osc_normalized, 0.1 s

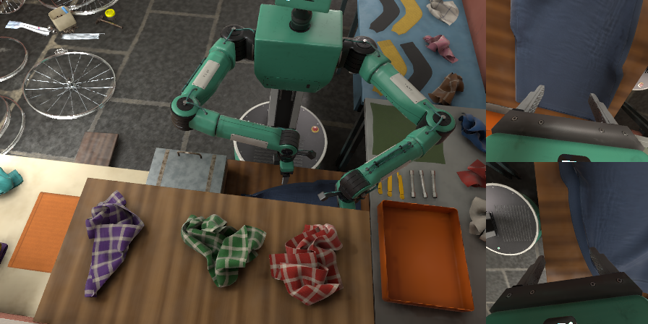R 510 7 69, 3 1 -100, 98 18 3, 91. L 640 219 84, 0 -1 -100, -99 -13 0, 90. Base. Camera 1123 -60 1277, -46 -7 -88, -14 99 -1

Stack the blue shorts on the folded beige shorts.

[0.004, 0.004, 0.001, 0.014, -0.013, -0.103, -0.59, 0.048, -0.017, -0.006, 0.008, -0.009, -0.116, -0.58, 0.000, 0.000, 0.000]
